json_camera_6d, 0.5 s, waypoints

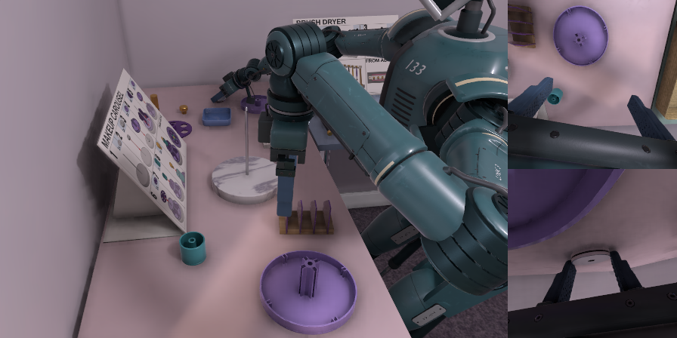R -135 -280 1614, -65 33 68, -49 50 -71, 51. L 52 22 647, 0 83 56, -14 55 -82, 110. Base. Camera 1441, 0 -83 -56
{"right": {"position": [-0.135, -0.280, 1.614], "rotation": [0.574, 0.801, 0.169, -0.492, 0.503, -0.711], "gripper": 0.051}, "left": {"position": [0.052, 0.022, 0.647], "rotation": [0.990, 0.080, -0.113, -0.138, 0.554, -0.821], "gripper": 0.110}, "base": [0.000, 0.000, 0.000]}

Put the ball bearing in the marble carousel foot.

{"right": {"position": [-0.131, -0.313, 1.565], "rotation": [0.604, 0.766, 0.221, -0.398, 0.529, -0.749], "gripper": 0.041}, "left": {"position": [0.052, 0.022, 0.647], "rotation": [0.990, 0.080, -0.113, -0.138, 0.554, -0.821], "gripper": 0.110}, "base": [0.000, 0.000, 0.000]}
